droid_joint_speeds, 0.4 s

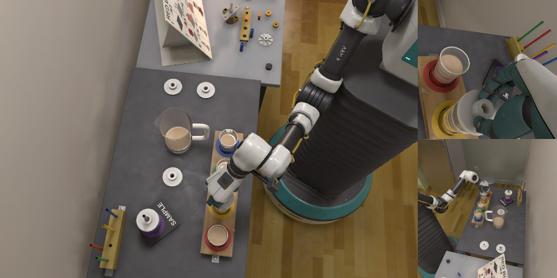R joints 26 -1 89 -10 -80 14, 569 -252 166, -1 0 -100, 96 -27 -1, 21, tips 14 28 124, 23 64 125, 6 65 125, -10 42 56, -22 42 51. Torso joints 444. Base. Camera 791 -155 1275, -30 -20 -93, -56 83 0

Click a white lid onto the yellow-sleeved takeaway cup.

[0.00, 0.00, -0.01, 0.00, 0.01, 0.00, 0.93, 0.000, 0.000, 0.000, 0.000, 0.000, 0.000, 0.000, 0.000, 0.000, 0.000, 0.000, 0.000, 0.000, 0.000, 0.000, 0.000, 0.000, 0.000, 0.000]
